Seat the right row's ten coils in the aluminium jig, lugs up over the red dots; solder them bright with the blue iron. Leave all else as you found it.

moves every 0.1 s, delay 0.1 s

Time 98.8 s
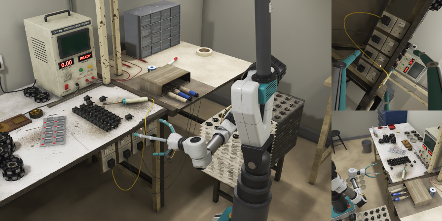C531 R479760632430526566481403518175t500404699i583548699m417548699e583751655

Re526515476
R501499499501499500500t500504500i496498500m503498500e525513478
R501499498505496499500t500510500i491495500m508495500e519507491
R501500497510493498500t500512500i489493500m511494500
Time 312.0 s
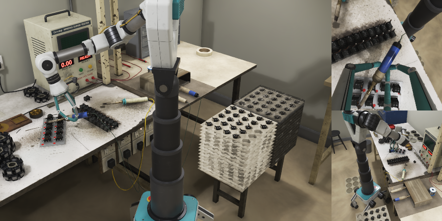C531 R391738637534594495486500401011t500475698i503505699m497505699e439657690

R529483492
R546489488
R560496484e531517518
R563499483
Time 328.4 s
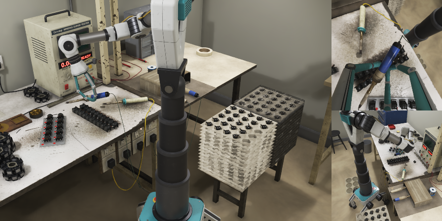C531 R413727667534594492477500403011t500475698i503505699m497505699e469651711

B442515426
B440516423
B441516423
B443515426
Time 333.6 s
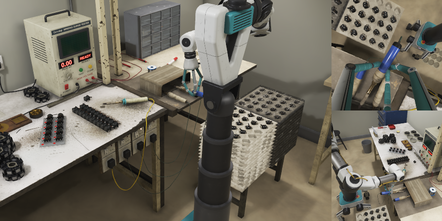C531 R535742705511599488426500433011t500475698i503505699m497505699e606640685

R488505513502500502500
R481508520503500503500
R479510523504500503500
R477510525505500504500
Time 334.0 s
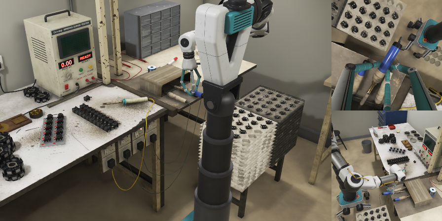C531 R532743709510599489426500433011t500475698i503505699m497505699e603642685

R477510526505500504500
R478510525505500504500
R478510524505499504500
R481511521504500503500
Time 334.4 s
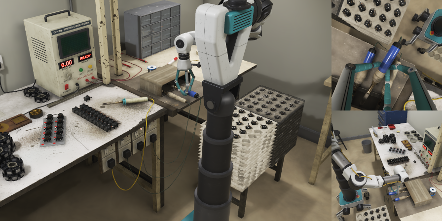C531 R524748718505600494426500433011t500475698i503505699m497505699e596645685

R485511516504500503500
R490510510503500503500
R495508505503500502500t500539485i456472469m544472468
Rt500529490i470479480m531479479
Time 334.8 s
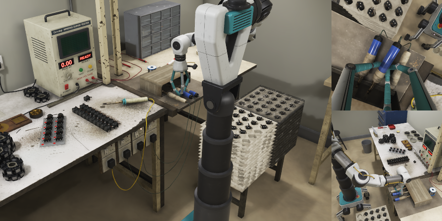C531 R518752725502600498426500433011t500475698i503505699m497505699e589647685

R499501499t500511498i498496495m502496495
Rt500498501i519508500m481508500
Rt500496501i522509501m478509501
Rt500496501i523508502m477508502
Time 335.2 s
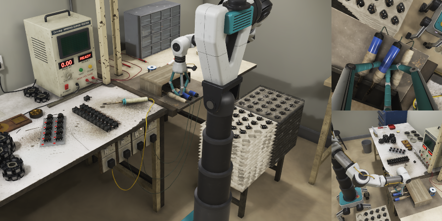C531 R517754726501600499426500433019t500474698i507508697m493508697e589648684

Rt500497501i510504501m490504501
Rt500499501i501501501m499501501
Rt500501500i497499500m503499500
Ri497499500
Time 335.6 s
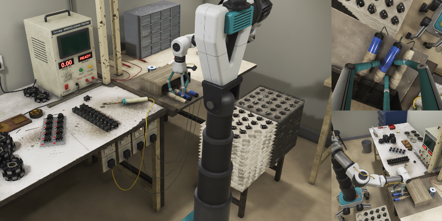C531 R517754726501600499426500433050t500470700i528516700m472516700e589648684

hold
hold
hold
hold
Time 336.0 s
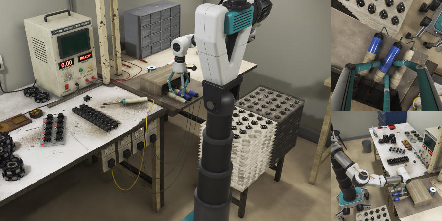C531 R517754726501600499426500433045t500471699i525515699m475515699e589648684

hold
hold
hold
hold
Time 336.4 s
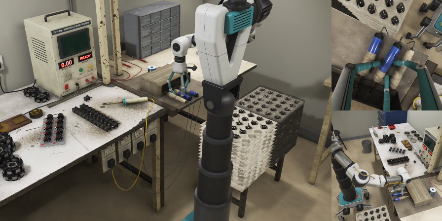C531 R517754726501600499426500433045t500471699i525515699m475515699e589648684

hold
R500489499
R501479498
R501467496
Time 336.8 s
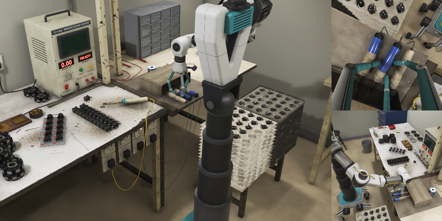C531 R517753726501600499426500433045t500471699i525514699m475515699e589648684

R503462490
R507459478
R511460465
R514463457
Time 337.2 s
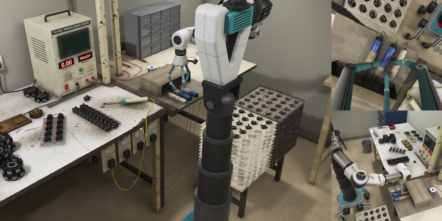C531 R518742724501600500426500433045t500471699i525514699m475515699e595643686

R514466457
R511472464
R508480473
R504488485
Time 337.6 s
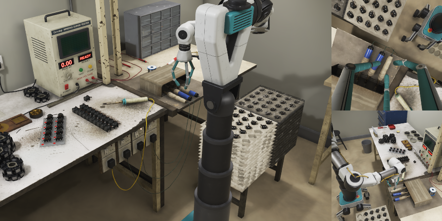C531 R523730710501600500426501433045t500471699i525514699m475515699e606637686

R502494493
hold
hold
hold
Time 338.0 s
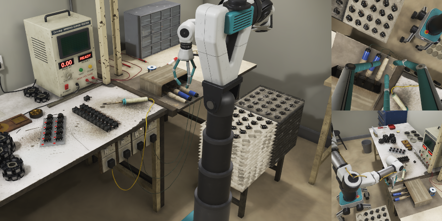C531 R524727706501600499426500433045t500471699i525514699m475515699e608635686

Rt500506501i498499501m502499501
Rt500531504i493498506m506496506
Rt500563498i484496510m514491510
Rt500584480i477493510m520488510
